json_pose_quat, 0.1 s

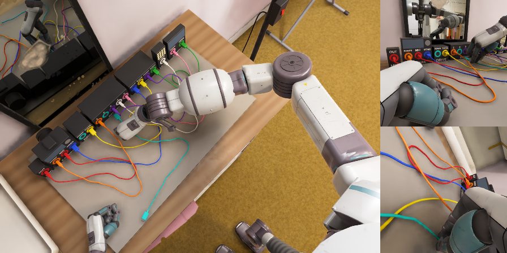R 803 23 32, 50 -1 -86, 8 100 4, 0, tips 22 50 154, 24 70 156, 8 55 93. L 586 273 7, 15 -60 -79, -96 11 -26, 0, tips 47 -78 126, 30 -53 81, 8 -50 80. Base. Camera 374 84 1095, 22 -22 -95, -70 -71 0
{"right": {"position": [0.803, 0.023, 0.032], "rotation": [0.261, 0.043, 0.964, 0.007], "gripper": 0.000, "thumb": [0.022, 0.050, 0.154], "index": [0.024, 0.070, 0.156], "middle": [0.008, 0.055, 0.093]}, "left": {"position": [0.586, 0.273, 0.007], "rotation": [0.141, 0.599, -0.732, 0.294], "gripper": 0.000, "thumb": [0.047, -0.078, 0.126], "index": [0.030, -0.053, 0.081], "middle": [0.008, -0.050, 0.080]}, "base": [0.000, 0.000, 0.000]}

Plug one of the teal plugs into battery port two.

{"right": {"position": [0.802, 0.022, 0.028], "rotation": [0.259, 0.042, 0.965, 0.002], "thumb": [0.022, 0.055, 0.153], "index": [0.026, 0.061, 0.154], "middle": [0.008, 0.055, 0.092]}, "left": {"thumb": [0.046, -0.080, 0.126], "middle": [0.007, -0.050, 0.079]}}
